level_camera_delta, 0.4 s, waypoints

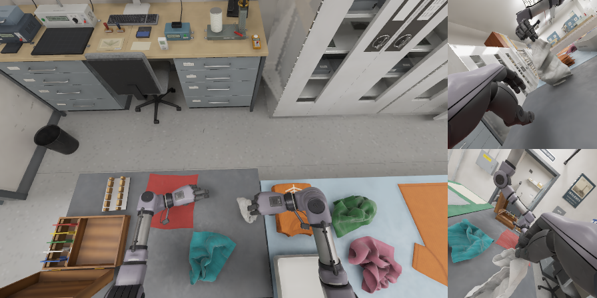R 112 712 54, -47 88 -6, -88 -47 -4, 0, tips 14 37 125, 21 49 125, 5 50 126, -12 43 56, -28 40 51. L -105 842 130, 61 77 19, -74 64 -22, 52, tips 15 -13 124, 24 -80 125, 5 -80 125, -11 -40 66, -27 -38 60. Base. Camera 1737, 0 91 41, 100 0 0

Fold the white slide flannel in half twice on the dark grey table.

R500540530500500499500t504531487i499486494m500486492r500500500l500500500 L500499501499501501501t500501500i500500500m500501501r500500501l500500500 B500500500
